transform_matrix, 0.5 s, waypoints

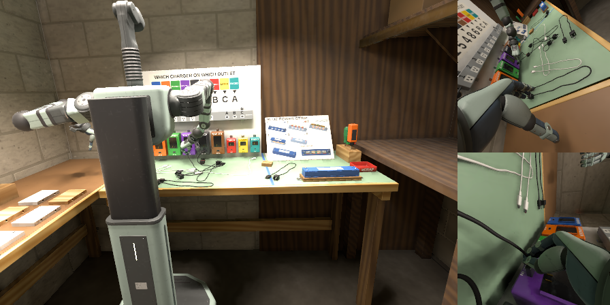R 555 -59 68, 57 2 -82, -2 100 1, 0, tips 15 35 104, 20 41 105, 5 45 105, -9 35 49. L 330 382 174, 1 -1 -100, -43 90 -1, 81, tips 13 10 103, 18 -89 104, 3 -90 105, -11 -90 102. Base. Camera -905 -416 447, 97 6 -25, 4 -100 -5
right matrix: -0.820 -0.016 0.572 0.555 -0.009 1.000 0.015 -0.059 -0.572 0.007 -0.820 0.068; gripper: 0.000; thumb: 0.015 0.035 0.104; index: 0.020 0.041 0.105; middle: 0.005 0.045 0.105; ring: -0.009 0.035 0.049
left matrix: -0.905 -0.426 0.007 0.330 -0.426 0.905 -0.009 0.382 -0.002 -0.011 -1.000 0.174; gripper: 0.081; thumb: 0.013 0.010 0.103; index: 0.018 -0.089 0.104; middle: 0.003 -0.090 0.105; ring: -0.011 -0.090 0.102
base: 0.000 0.000 0.000

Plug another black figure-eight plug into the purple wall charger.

right matrix: -0.811 -0.003 0.585 0.555 0.000 1.000 0.006 -0.059 -0.585 0.005 -0.811 0.068; gripper: 0.013; thumb: 0.013 0.022 0.104; index: 0.020 0.059 0.106; middle: 0.005 0.059 0.105; ring: -0.009 0.033 0.054
left matrix: -0.905 -0.426 0.003 0.334 -0.426 0.905 -0.010 0.381 0.001 -0.010 -1.000 0.173
